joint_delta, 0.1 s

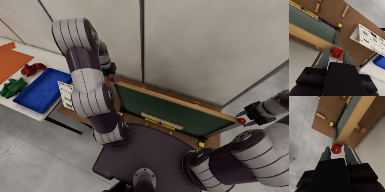R joints 35 22 11 107 0 40 -164, 371 -403 1242, -1 0 -100, 78 63 0, 45. L joints 34 16 21 102 0 41 164, 370 397 1242, 0 0 -100, -31 95 0, 45. Torso joints 968. Base. Camera 5 24 1827, 47 18 -86, 35 -93 0

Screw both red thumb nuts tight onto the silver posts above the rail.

R501500500500501500493500 L499500500500499499507500 B500500500
